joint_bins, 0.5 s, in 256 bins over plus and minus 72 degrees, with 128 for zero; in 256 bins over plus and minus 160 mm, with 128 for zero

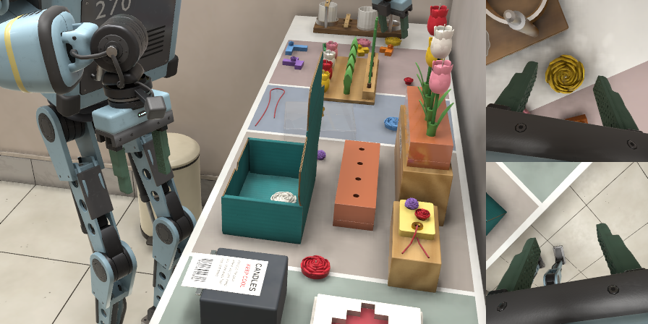R joints 90 54 -72 95 78 -91 39, 523 -334 1022, 14 0 -99, 0 -100 0, 66. L joints 64 89 -80 56 92 -53 56, 273 837 893, 4 30 -95, 100 -9 1, 65. Torso joints 492. Base. Camera 1205 -852 1547, -58 63 -51, 74 68 0

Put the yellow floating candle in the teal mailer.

128 128 128 128 128 128 128 152 124 124 126 123 132 133 126 151 128 128 128 128
